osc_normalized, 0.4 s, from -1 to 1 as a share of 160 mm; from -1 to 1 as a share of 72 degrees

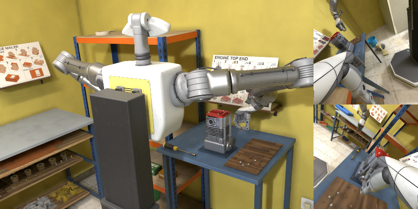R 532 -212 184, -2 4 -100, 9 100 3, 0, tips 18 43 123, 19 62 124, 7 48 70, -11 46 62. L 311 359 117, 0 0 -100, -30 95 0, 74, tips 9 10 133, 16 -112 134, 6 -47 81, -11 -43 72. Base. Camera -827 -788 817, 73 61 -31, 62 -78 -8

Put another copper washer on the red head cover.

[0.124, 0.213, 0.315, 0.004, 0.002, 0.221, 0.99, 0.000, 0.000, 0.000, 0.000, 0.000, 0.000, 0.000, 0.000, 0.000, 0.000, 0.000, 0.000, 0.000, 0.000, 0.000, 0.000, 0.000, 0.000, -0.43, 0.000, 0.000, 0.000, 0.000, 0.000, 0.000, 0.000, 0.000, 0.000, 0.000, 0.000, 0.000, 0.000, 0.000, 0.000]
